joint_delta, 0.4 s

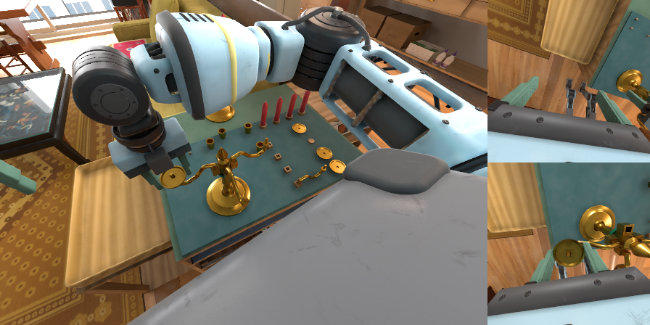R joints 126 16 -89 103 95 -93 86, 449 -17 209, 1 -3 -100, 2 -100 3, 54. L joints 130 47 -76 109 -78 107 -116, 473 225 305, 0 0 -100, 0 -100 0, 110. Torso joints 345. Base. Head -32 54. Camera 197 -39 535, 50 -31 -81, -53 -85 0

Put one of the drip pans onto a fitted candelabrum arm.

R500500500499500500500514 B500500500
